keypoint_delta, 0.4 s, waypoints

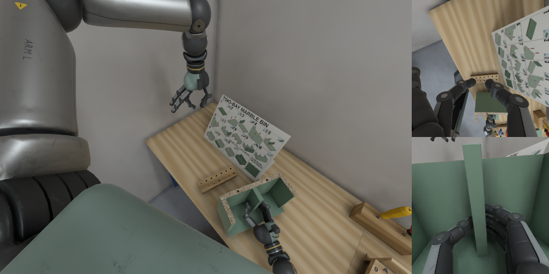R 199 681 194, -28 0 96, 96 0 28, 11, tips 0 -17 144, 23 12 146, 0 12 146, -23 12 146. L -35 396 502, 0 100 -1, 96 1 29, 16, tips 0 18 145, 23 -102 129, 0 -16 147, -23 -102 129. Base. Camera 774, 0 77 64, 100 0 0

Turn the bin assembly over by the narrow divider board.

R498512500515496504493496497t500534479i500481491m500480490r500482492 L500500500504500501495500498t500500501i500501500m500500500r500500500 B500500500
